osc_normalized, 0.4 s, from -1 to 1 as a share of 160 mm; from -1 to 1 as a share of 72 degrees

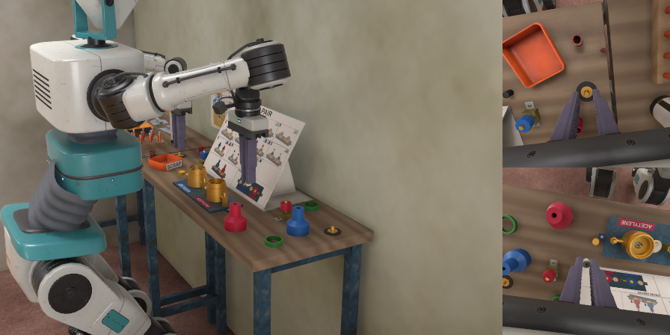R 386 -171 97, 0 -1 -100, 2 100 -1, 14. L 426 365 39, 1 0 -100, 2 100 0, 24. Base. Camera -354 -1477 629, 47 82 -32, 87 -50 0

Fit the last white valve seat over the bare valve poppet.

[-0.204, 0.527, -0.033, -0.003, 0.003, 0.000, 0.85, 0.000, 0.000, 0.000, 0.000, 0.000, 0.000, 0.63, 0.000, 0.000, 0.000]
